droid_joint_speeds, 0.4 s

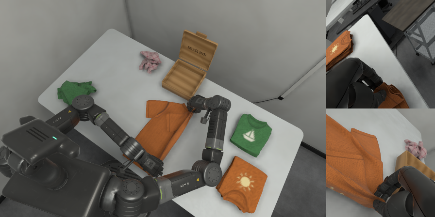R joints 58 51 -34 71 93 -84 -64, 549 -364 63, 0 0 -100, 34 94 0, 2, tips 17 43 123, 21 59 126, 4 59 125, -12 53 122, -27 55 109. L joints 78 -14 -93 104 65 -60 10, 184 -248 64, 0 0 -100, 31 95 0, 0, tips 14 -46 121, 18 -60 125, 3 -57 124, -12 -54 122, -28 -55 109. Torso joints 190. Base. Camera 91 -338 1072, 39 12 -91, 28 -96 -1

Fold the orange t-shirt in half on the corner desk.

[-0.12, 0.04, 0.03, -0.16, 0.05, 0.05, -0.25, 1.00, 0.000, 0.000, 0.000, 0.000, 0.000, 0.000, 0.000, 0.000, 0.000, 0.000, 0.000, 0.000, 0.000, 0.000, 0.000, -0.40, -0.16, 0.03, -0.29, -0.24, -0.12, -0.21, 1.00, 0.000, 0.000, 0.000, 0.000, 0.000, 0.000, 0.000, 0.000, 0.000, 0.000, 0.000, 0.000, 0.000, 0.000, 0.000, 0.000, 0.000, 0.000, 0.000]
